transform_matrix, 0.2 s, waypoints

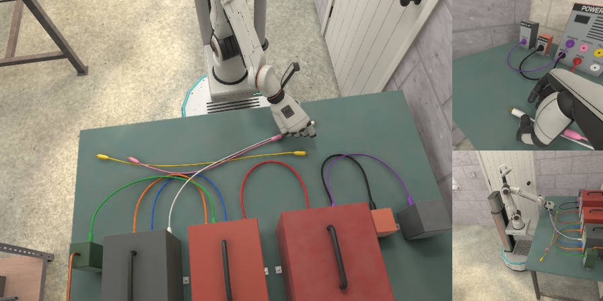R 453 251 834, -12 42 -90, 96 28 0, 18, tips 24 39 155, 24 95 156, 9 62 105, -14 57 94, -31 55 84. Base. Camera 1034 -56 2021, -40 -1 -92, 13 99 -7
matrix: -0.251 0.960 -0.124 0.453 0.861 0.280 0.424 0.251 0.442 -0.001 -0.897 0.834; gripper: 0.018; thumb: 0.024 0.039 0.155; index: 0.024 0.095 0.156; middle: 0.009 0.062 0.105; ring: -0.014 0.057 0.094; little: -0.031 0.055 0.084
base: 0.000 0.000 0.000

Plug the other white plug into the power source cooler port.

matrix: -0.198 0.976 -0.085 0.446 0.884 0.216 0.415 0.266 0.423 0.007 -0.906 0.814; gripper: 0.009; thumb: 0.024 0.044 0.155; index: 0.025 0.089 0.156; middle: 0.008 0.062 0.105; little: -0.030 0.055 0.084
